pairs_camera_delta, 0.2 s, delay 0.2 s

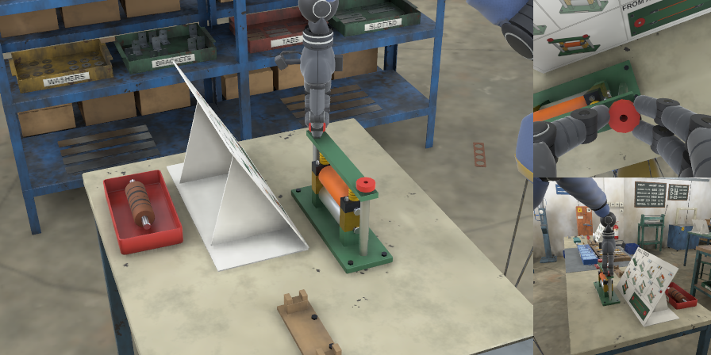R 105 -113 1747, 2 85 53, 6 -53 84, 23, tips 0 -24 176, 15 22 177, -15 22 177. Base. Camera 1034, -3 -84 -54

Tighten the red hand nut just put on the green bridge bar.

position x=+1 y=-1 z=+1 rotation rx=+1.2 ry=+37.5 rz=+23.8 grip=-15 thumb thumb_x=+0 thumb_y=+28 thumb_z=-13 index index_x=+0 index_y=-20 index_z=-7 middle middle_x=+0 middle_y=-22 middle_z=-9 | base forward=+0 left=+0 turn_left=+0.0
